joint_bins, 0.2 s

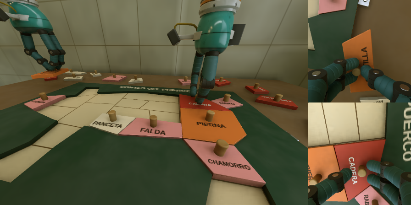R joints 107 59 -82 118 -86 81 -84, 419 -108 37, -1 0 -100, 97 -25 -1, 21, tips 0 -19 145, 12 18 146, -12 18 147. L joints 97 76 -69 88 96 -91 -56, 546 337 85, 0 1 -100, 1 100 1, 2, tips 0 9 146, 12 -9 147, -12 -10 147. Torso joints 427. Base. Head 0 28. Camera 193 0 134, 88 0 -47, 0 -100 0

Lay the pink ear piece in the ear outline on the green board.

136 131 134 124 140 136 129 42 128 128 128 128 128 128 128 128 128 138 128 121 159 132 131 200 1 128 128 128 128 128 128 128 128 128 127 128 128 128 128 128
